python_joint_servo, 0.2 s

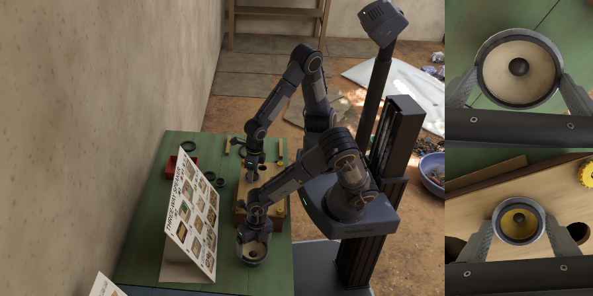R joints -53 37 -34 116 2 40 48, 369 -63 110, 0 0 -100, -43 -90 0, 64. L joints 6 29 -3 110 -29 41 -55, 427 271 74, 0 0 -100, -93 -36 0, 99. Torso joints 530. Base. Camera 655 1145 1209, -10 -78 -61, -99 13 1
right.servo_j([-0.933, 0.642, -0.587, 2.028, 0.032, 0.705, 0.840])
right.gripper.move(0.064)
left.servo_j([0.100, 0.511, -0.054, 1.923, -0.498, 0.715, -0.968])
left.gripper.move(0.099)
torso.move(0.530)
base.move(0.000, 0.000, 0.000)

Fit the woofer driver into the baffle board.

right.servo_j([-0.932, 0.642, -0.586, 2.027, 0.032, 0.705, 0.839])
right.gripper.move(0.070)
left.servo_j([0.099, 0.507, -0.053, 1.924, -0.497, 0.719, -0.967])
left.gripper.move(0.089)
